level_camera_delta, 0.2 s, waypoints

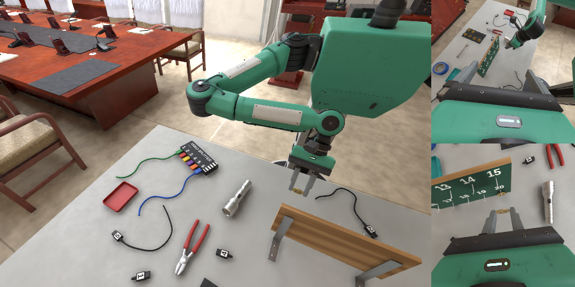R 243 505 323, -27 84 -47, -87 0 50, 31. L 533 242 268, -78 62 6, 17 12 98, 110. Base. Camera 676, -1 70 72, 100 1 0

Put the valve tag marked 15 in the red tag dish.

R453507528500504501496 L500500500500500500500 B500500500
